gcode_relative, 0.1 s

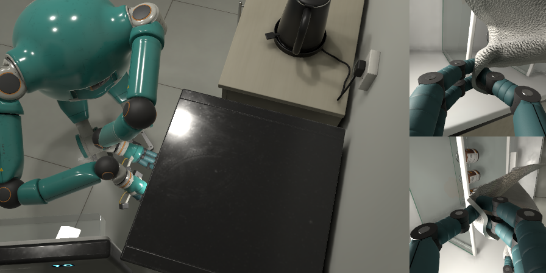R 561 13 621, 42 39 -82, -60 -56 -57, 0, tips 0 -6 142, 12 6 145, -12 4 144. L 439 89 563, 65 61 -46, -25 -40 -88, 0, tips 0 7 146, 12 -5 147, -12 -5 147. Camera 1015 -43 1984, -39 21 -90, 48 88 0

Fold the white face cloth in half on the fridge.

T1 G91 G1 X-2.0 Y-5.7 Z9.0
T2 G91 G1 X-1.4 Y-0.4 Z11.9 A-1.1 B0.0 C0.5 S0.0
